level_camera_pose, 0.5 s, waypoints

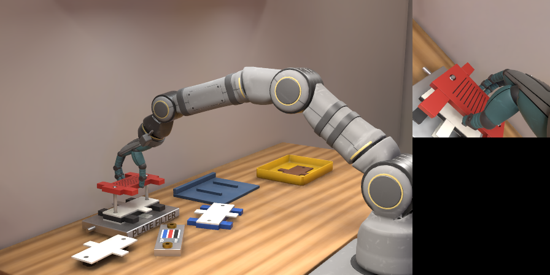R -179 431 1453, 0 100 0, -83 0 55, 50, tips 14 8 105, 18 70 105, 3 71 105. Base. Camera 1337, 0 22 98, 100 0 0
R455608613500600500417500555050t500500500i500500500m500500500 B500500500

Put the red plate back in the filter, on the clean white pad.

R455610613500600500417500555035t503535491i499476496m500487498
